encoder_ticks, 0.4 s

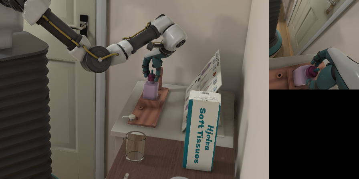R joints 41 24 77 61 -112 -77, 519 -300 133, -1 1 -100, 3 100 1, 42, tips 15 18 125, 23 75 125, 6 76 126, -10 40 66, -22 39 59. Torso joints 292. Base. Camera -581 -1589 823, 56 72 -41, 80 -60 4
2509,2319,2924,2745,779,1167,42,15,18,125,23,75,125,6,76,126,-10,40,66,-22,39,59,292,0,0,2048

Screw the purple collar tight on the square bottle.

2510,2319,2923,2745,779,1167,27,15,26,125,23,66,126,6,65,126,-10,40,65,-22,40,59,292,0,0,2048
